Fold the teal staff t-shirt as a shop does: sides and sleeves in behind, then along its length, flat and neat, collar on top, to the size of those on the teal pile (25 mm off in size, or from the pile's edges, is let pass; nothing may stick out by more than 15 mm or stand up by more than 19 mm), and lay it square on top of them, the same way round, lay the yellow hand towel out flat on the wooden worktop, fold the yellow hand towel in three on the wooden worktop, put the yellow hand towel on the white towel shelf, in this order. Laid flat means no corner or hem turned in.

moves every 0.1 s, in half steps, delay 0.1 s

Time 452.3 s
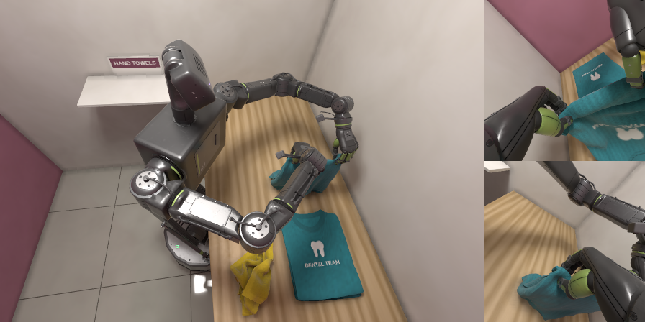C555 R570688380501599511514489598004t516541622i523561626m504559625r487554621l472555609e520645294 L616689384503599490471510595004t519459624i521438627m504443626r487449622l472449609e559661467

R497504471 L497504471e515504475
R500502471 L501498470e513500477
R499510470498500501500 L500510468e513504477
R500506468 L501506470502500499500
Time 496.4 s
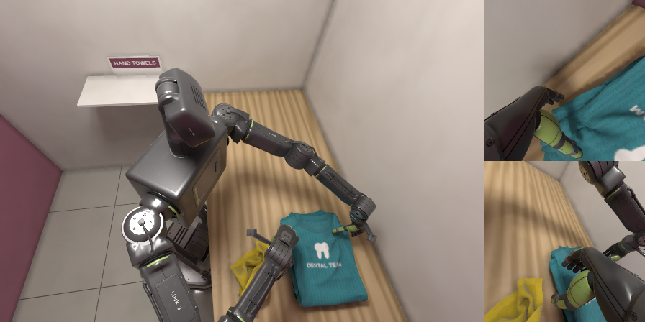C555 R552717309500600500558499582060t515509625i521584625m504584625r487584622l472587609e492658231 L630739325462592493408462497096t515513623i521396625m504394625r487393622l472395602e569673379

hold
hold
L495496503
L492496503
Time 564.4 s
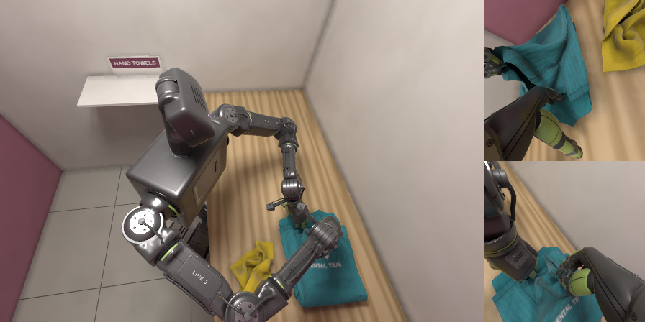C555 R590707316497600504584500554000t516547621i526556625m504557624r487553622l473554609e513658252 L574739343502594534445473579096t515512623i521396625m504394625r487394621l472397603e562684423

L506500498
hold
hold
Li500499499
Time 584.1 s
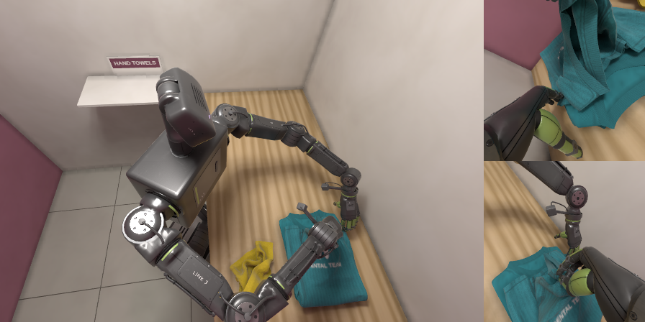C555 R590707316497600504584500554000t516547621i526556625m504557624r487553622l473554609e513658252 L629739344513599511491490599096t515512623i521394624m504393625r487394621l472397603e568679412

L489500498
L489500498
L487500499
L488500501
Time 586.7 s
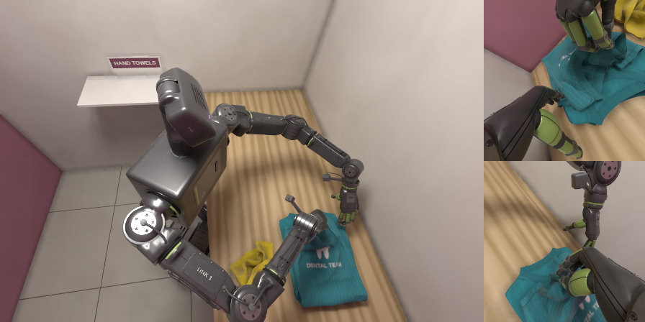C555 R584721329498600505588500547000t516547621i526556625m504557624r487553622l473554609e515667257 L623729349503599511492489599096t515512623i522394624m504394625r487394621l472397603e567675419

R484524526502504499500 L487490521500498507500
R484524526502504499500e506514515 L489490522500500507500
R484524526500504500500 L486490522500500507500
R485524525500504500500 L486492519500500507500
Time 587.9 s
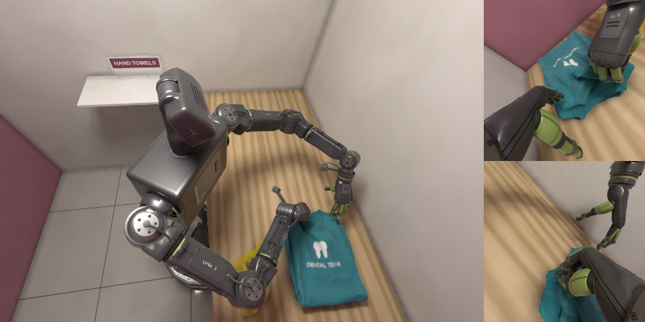C555 R578737343499600505591499542000t516547621i526556625m504557624r487553622l473554609e516678266 L616727356494599510493489599096t515512623i522394624m504394625r487394621l472397603e565675426

hold
hold
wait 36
L494500499
L490504500500498500500
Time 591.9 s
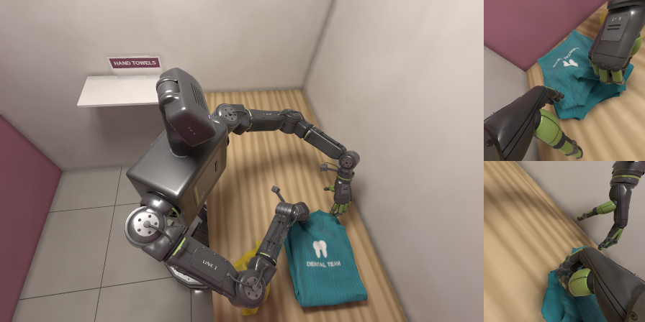C555 R578738344499600505591499542000t516547621i526556625m504557624r487553622l473554609e516678266 L616727356494599510493489599096t515512623i522394624m504394625r487394621l472397603e565675426

L486508500
L484512501
L486516500
L488518501499498498500
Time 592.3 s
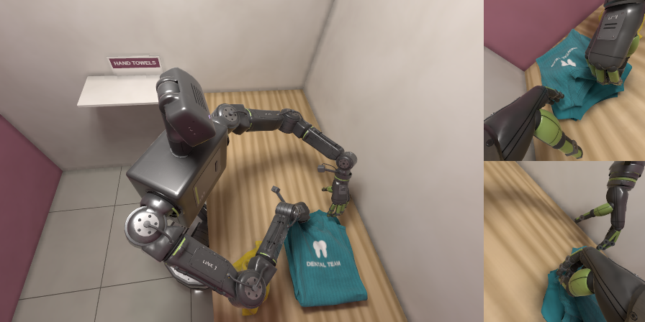C555 R578738344499600505591499542000t516547621i526556625m504557624r487553622l473554609e516678266 L614730356493599510492489599096t515512623i522394624m504394625r487394621l472397603e564676428

L491518501
L496516501
L496512498
L494508499
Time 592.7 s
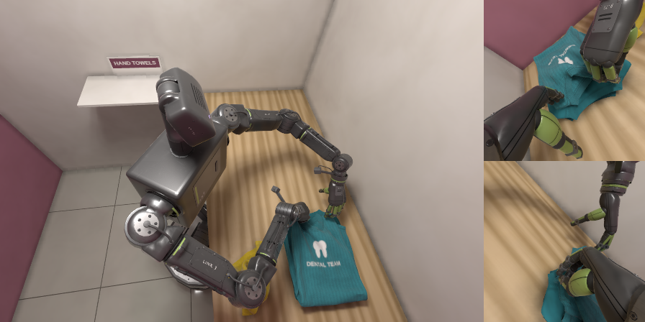C555 R578738344499600505591499542000t516547621i526556625m504557624r487553622l473554609e516678266 L613734356494599510491490599096t515512623i522394624m504394625r487394621l472397603e563678428

L497504499
hold
L497496499
hold
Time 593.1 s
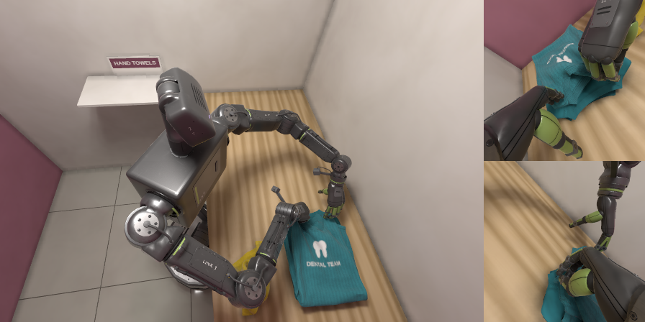C555 R578738344499600505591499542000t516547621i526556625m504557624r487553622l473554609e516678266 L612735356494599510491490599096t515512623i522394624m504394625r487394621l472397603e563678428

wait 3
L497498499
L497500499
hold
L497500499
L497500499
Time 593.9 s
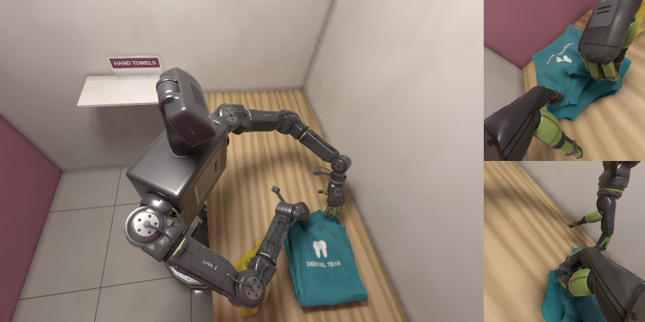C555 R578738344499600505591499542000t516547621i526556625m504557624r487553622l473554609e516678266 L612736356494599510491490599096t515512623i522394624m504394625r487394621l472397603e563678428

L496500498
L496500498
L497500499
L497500499
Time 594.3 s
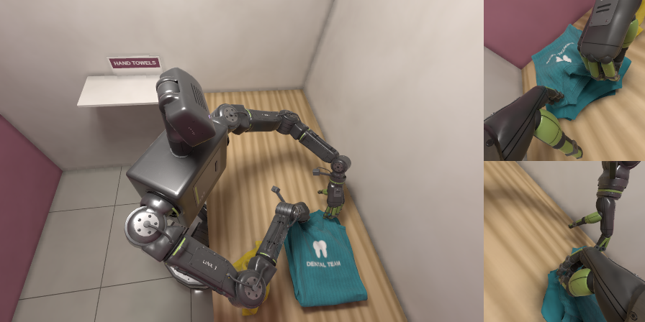C555 R578738344499600505591499542000t516547621i526556625m504557624r487553622l473554609e516678266 L612736356494599510491490599096t515512623i522394624m504394625r487394621l472397603e563679428

L497500499
L497500499
L497502499
L500502500
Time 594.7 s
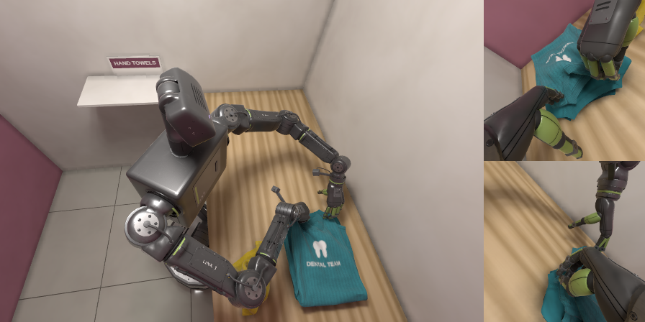C555 R578738344499600505591499542000t516547621i526556625m504557624r487553622l473554609e516678266 L612737356494599510491490599096t515512623i522394624m504394625r487394621l472397603e563679428

L504500502
L505498504
L505500504
L505500504
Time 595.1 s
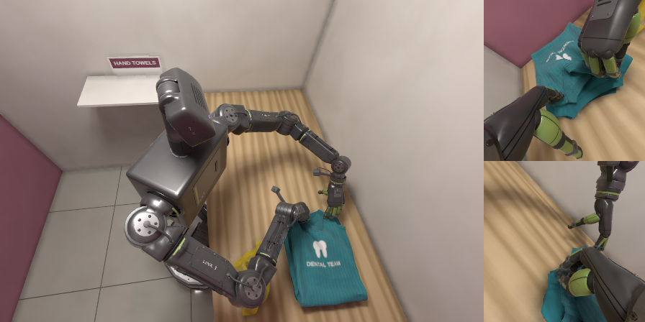C555 R578738344499600505591499542000t516547621i526556625m504557624r487553622l473554609e516678266 L614738357494599510491490599096t515512623i522394624m504394625r487394621l472397603e563679427

L505500504
L504500502
L504500502
L507500503
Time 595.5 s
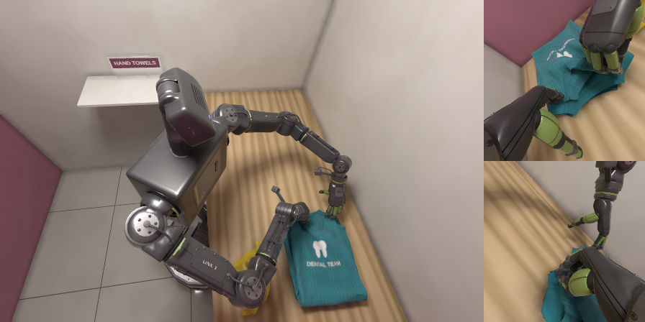C555 R578738344499600505591499542000t516547621i526556625m504557624r487553622l473554609e516678266 L615738358494599510491490599096t515512623i522394624m504394625r487394621l472397603e563679426

L507500503
L505500504
L505498504
L505498504
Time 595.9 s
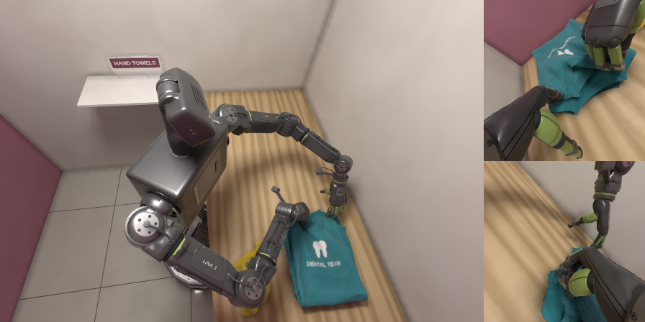C555 R578738344499600505591499542000t516547621i526556625m504557624r487553622l473554609e516678266 L617739359494599510491490599096t515512623i522394624m504394625r487394621l472397603e563679425

L505500504
L505500504
L505500504
L505500504
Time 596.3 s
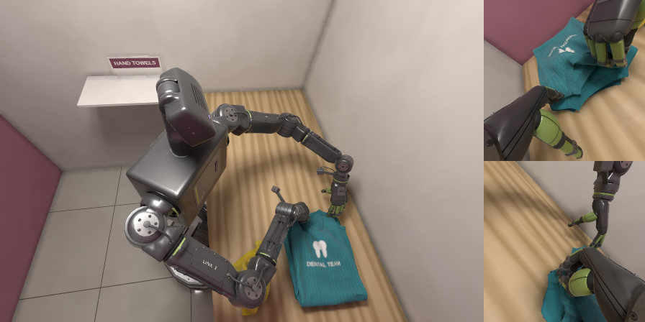C555 R578738344499600505591499542000t516547621i526556625m504557624r487553622l473554609e516678266 L619740360494599510491490599096t515512623i522394624m504394625r487394621l472397603e564680425

L504500502
L504500502
L505500504
L502500503
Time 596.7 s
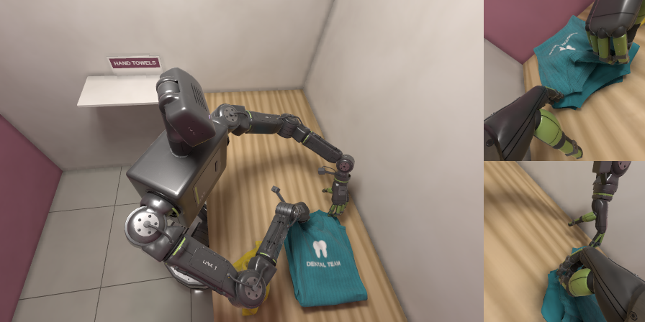C555 R578738344499600505591499542000t516547621i526556625m504557624r487553622l473554609e516678266 L621740361494599510491490599096t515512623i522394624m504394625r487394621l472397603e564680423

L498500501
L497500499
Lm500499500
hold
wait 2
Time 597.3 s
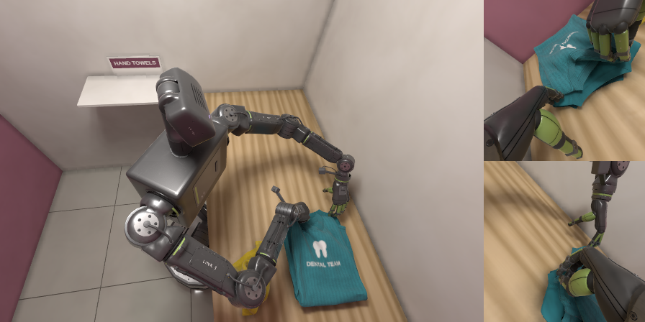C555 R578738344499600505591499542000t516547621i526556625m504557624r487553622l473554609e516678266 L621741361494599510491490599096t515512623i522394624m504394625r487394621l472397603e564680423

hold
hold
hold
hold
hold
hold
hold
hold
hold
hold
hold
hold
hold
hold
Lm500501500
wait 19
L496490501
L496484501
L496476501502500499500
L490474500
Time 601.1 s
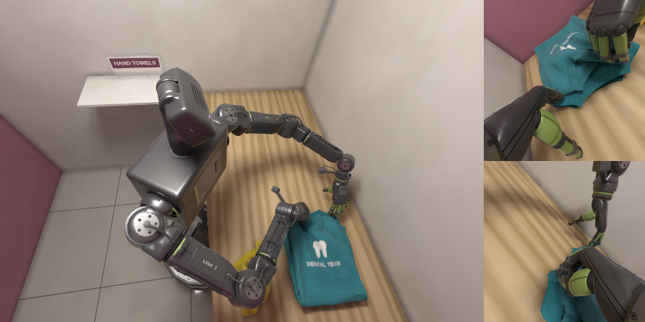C555 R578738344499600505591499542000t516547621i526556625m504557624r487553622l473554609e516678266 L621738361494599510491489599096t515512623i522394624m504394625r487394621l472397603e564679424

L484474494500502500500
L479476490
L473480482
L470486474
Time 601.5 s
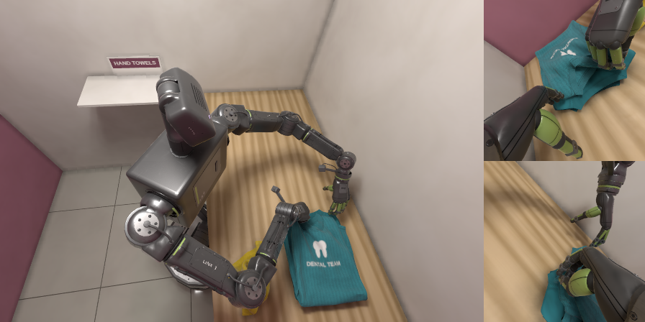C555 R578738344499600505591499542000t516547621i526556625m504557624r487553622l473554609e516678266 L618734360494599510492489599096t515512623i522394624m504394625r487394621l472397603e564678427

L471494476
L479502483
L486512490
L488520493
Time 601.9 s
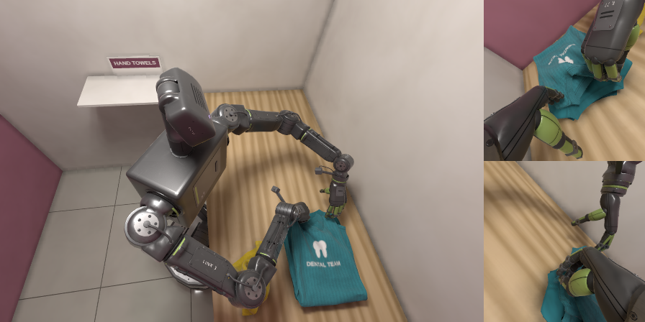C555 R578738344499600505591499542000t516547621i526556625m504557624r487553622l473554609e516678266 L613735355494599510492489599096t515512623i522394624m504394625r487394621l472397603e563679427

L493520497
L496516498
L496508498
hold
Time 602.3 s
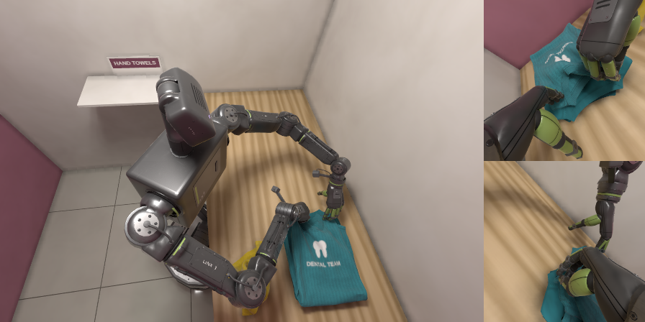C555 R578738344499600505591499542000t516547621i526556625m504557624r487553622l473554609e516678266 L612739355494599510492489599096t515512623i522394624m504394625r487394621l472397603e563680427

hold
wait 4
L497498499
L497500499
L497502499
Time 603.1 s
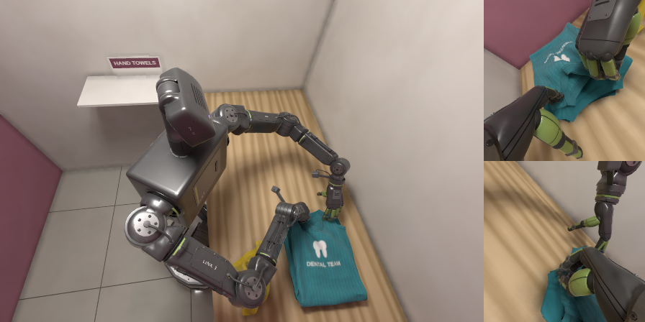C555 R578738344499600505591499542000t516547621i526556625m504557624r487553622l473554609e516678266 L612739355494599510492489599096t515512623i522394624m504394625r487394621l472397603e562680427

L497502499
L497502499
hold
L497500499
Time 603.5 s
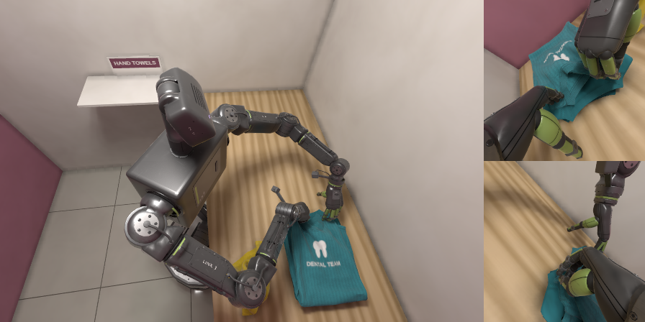C555 R578738344499600505591499542000t516547621i526556625m504557624r487553622l473554609e516678266 L612740355494599510492489599096t515512623i522394624m504394625r487394621l472397603e562681426

L497502499
L497502499
Lm500499500
hold
L497502499
